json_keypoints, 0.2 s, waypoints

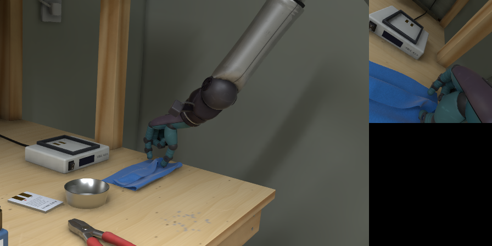R 657 101 24, 17 -2 -99, 98 -12 17, 18, tips 15 24 124, 15 69 125, 6 44 74, -10 40 66, -22 39 60. Camera 83 973 360, 49 -84 -23, -85 -52 9
{"arm": {"points": [636.8, 103.6, 142.7, 638.7, 103.6, 21.2, 675.8, 98.9, 27.7], "thumb": [15.2, 23.8, 124.1], "index": [15.0, 69.5, 125.3], "middle": [6.5, 43.9, 73.8], "ring": [-10.1, 40.1, 66.1], "little": [-21.7, 39.3, 59.6]}}

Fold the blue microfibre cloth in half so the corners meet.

{"arm": {"points": [636.7, 103.6, 142.3, 638.7, 103.6, 20.8, 675.8, 99.0, 27.4], "thumb": [14.9, 23.7, 124.1], "index": [14.9, 69.3, 125.3], "middle": [6.4, 44.1, 73.3], "ring": [-10.2, 40.3, 65.9], "little": [-21.4, 39.3, 59.7]}}
